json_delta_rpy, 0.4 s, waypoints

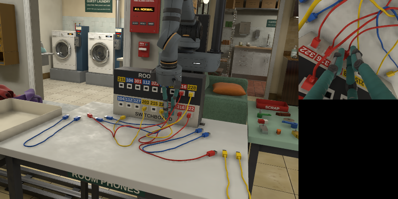R 428 46 66, -20 0 -98, 96 -20 -20, 19. Base. Camera 1434 292 396, -92 -30 -26, -32 94 5

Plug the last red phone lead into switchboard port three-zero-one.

{"arm": {"position": {"x": -9.5, "y": 0.7, "z": -0.9}, "rotation": {"roll": 0.3, "pitch": 0.3, "yaw": 0.0}, "grip": 0.08}, "base": {"forward": 0.0, "left": -0.6, "turn_left": 0.0}}
